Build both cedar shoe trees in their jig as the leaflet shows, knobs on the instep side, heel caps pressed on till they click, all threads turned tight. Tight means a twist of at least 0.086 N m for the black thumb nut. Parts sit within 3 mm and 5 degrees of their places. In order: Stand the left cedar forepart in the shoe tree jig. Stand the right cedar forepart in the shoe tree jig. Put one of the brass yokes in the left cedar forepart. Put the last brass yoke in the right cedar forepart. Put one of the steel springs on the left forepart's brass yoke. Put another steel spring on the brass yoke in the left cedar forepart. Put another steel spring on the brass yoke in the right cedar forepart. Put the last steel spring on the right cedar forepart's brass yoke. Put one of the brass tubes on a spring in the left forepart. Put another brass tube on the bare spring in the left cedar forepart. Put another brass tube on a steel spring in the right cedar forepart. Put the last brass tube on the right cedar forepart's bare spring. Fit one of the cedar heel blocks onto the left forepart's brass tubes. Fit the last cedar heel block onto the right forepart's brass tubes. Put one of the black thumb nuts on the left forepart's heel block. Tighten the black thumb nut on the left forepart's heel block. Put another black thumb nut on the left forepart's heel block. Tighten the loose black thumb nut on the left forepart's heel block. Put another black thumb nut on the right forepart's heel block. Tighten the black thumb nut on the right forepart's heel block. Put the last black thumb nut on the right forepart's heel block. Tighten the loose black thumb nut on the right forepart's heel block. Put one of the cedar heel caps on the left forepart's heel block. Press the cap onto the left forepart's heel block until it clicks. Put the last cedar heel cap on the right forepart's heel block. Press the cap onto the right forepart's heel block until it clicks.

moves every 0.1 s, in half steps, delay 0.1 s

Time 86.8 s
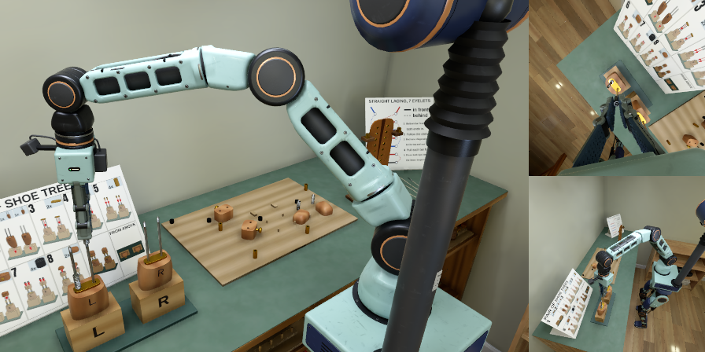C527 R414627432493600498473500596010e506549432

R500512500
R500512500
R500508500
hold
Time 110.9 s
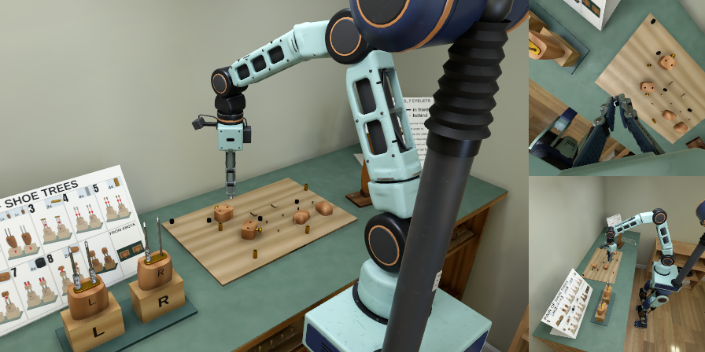C527 R477637497500600501489499599010e541533445

R419454404500484500500
R421454405499486502500
R421454405499488502500
R425456409497490500500
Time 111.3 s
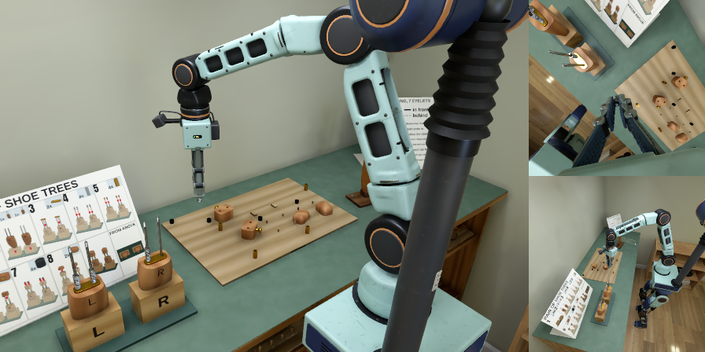C527 R460627475500600501477499597010e536533439

R431462418
R443468432500498500500
R463480456500498500500
R477488474
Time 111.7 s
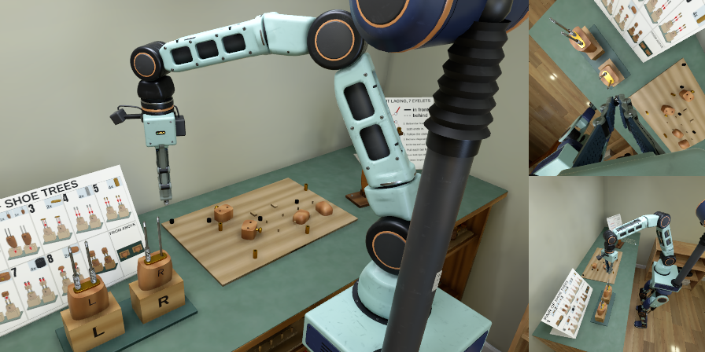C527 R446619458501600500473500596010e529534436

R491494489
R498498496499500502500
R498500499
hold
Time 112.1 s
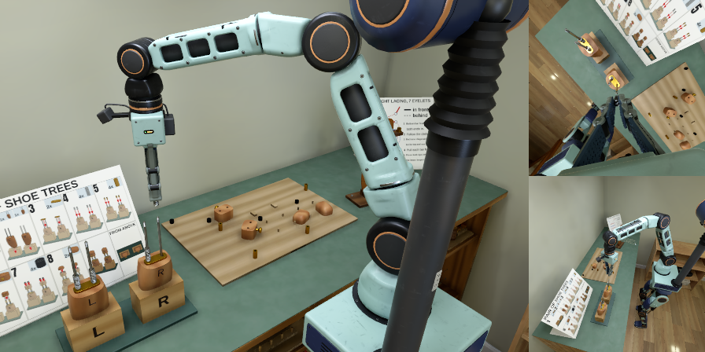C527 R444618456500600500473500596010e529535436

hold
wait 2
R502502501
R502506501500500503500
R502510501
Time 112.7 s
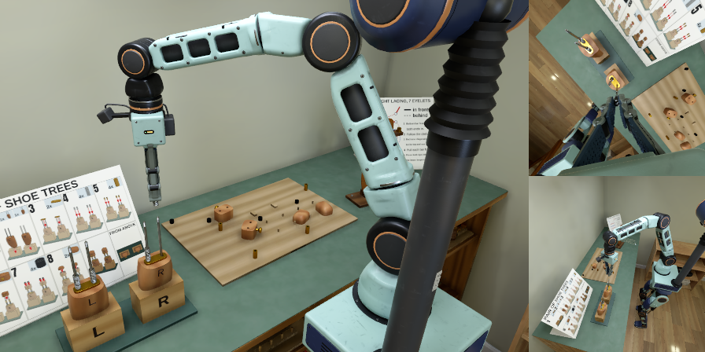C527 R444618456500600500473500596010e529534436

R503512500499500504500
R501512498
R501510498498500503500
R502510501498500503500
